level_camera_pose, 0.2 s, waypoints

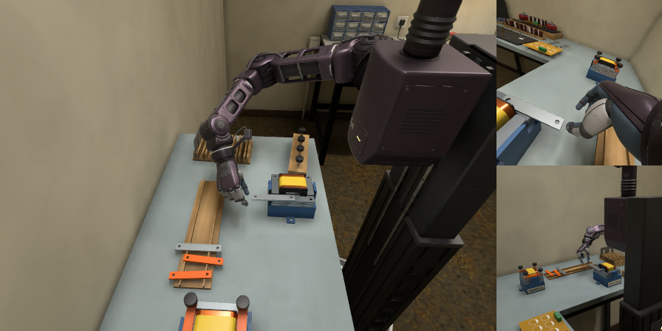R -3 566 517, 43 90 -5, -5 -3 -100, 15, tips 13 20 104, 13 59 105, 6 36 61, -9 35 52, -18 34 48. Base. Camera 662, 0 66 75, 100 -1 0
R499641379543590495495497400015t500500500i500500500m500500500r500500500l500500500 B500500500

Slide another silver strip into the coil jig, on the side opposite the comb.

R500644379543590495495497400015i500499500m500500501r500500501l500500501
